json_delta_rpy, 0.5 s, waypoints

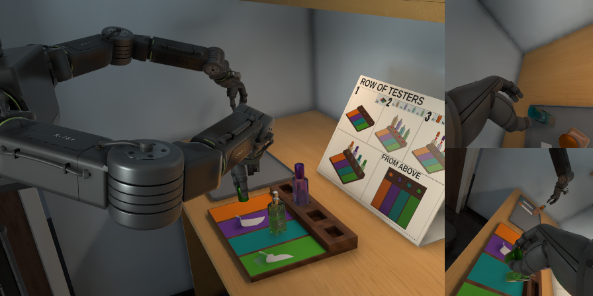R 496 -74 149, 0 0 -100, 4 100 0, 16, tips 13 23 104, 20 52 106, 5 51 105, -9 35 47, -18 35 43. L 621 511 146, 0 0 -100, -68 -73 0, 38, tips 12 -14 104, 20 -65 105, 5 -65 105, -8 -34 56, -18 -33 50. Base. Camera 344 -901 604, 13 91 -39, 97 -19 -12

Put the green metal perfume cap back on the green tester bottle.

{"right": {"position": {"x": 73.1, "y": 10.0, "z": 6.3}, "rotation": {"roll": 0.2, "pitch": -0.2, "yaw": 0.0}, "grip": 0.01, "thumb": {"thumb_x": 1.5, "thumb_y": 15.4, "thumb_z": -4.5}, "index": {"index_x": -1.2, "index_y": -7.5, "index_z": -2.0}, "middle": {"middle_x": -0.1, "middle_y": -6.4, "middle_z": -2.8}, "ring": {"ring_x": -0.5, "ring_y": 0.5, "ring_z": -0.5}, "little": {"little_x": 0.3, "little_y": 0.0, "little_z": -0.1}}, "left": {"position": {"x": 0.9, "y": 0.2, "z": -0.9}, "thumb": {"thumb_x": 0.1, "thumb_y": 0.2, "thumb_z": 0.0}, "index": {"index_x": 0.0, "index_y": 0.2, "index_z": 0.0}, "middle": {"middle_x": 0.0, "middle_y": 0.2, "middle_z": -0.1}, "ring": {"ring_x": 0.0, "ring_y": 0.0, "ring_z": 0.1}, "little": {"little_x": 0.0, "little_y": 0.1, "little_z": 0.3}}, "base": {"forward": 0.1, "left": 0.0, "turn_left": 0.0}}
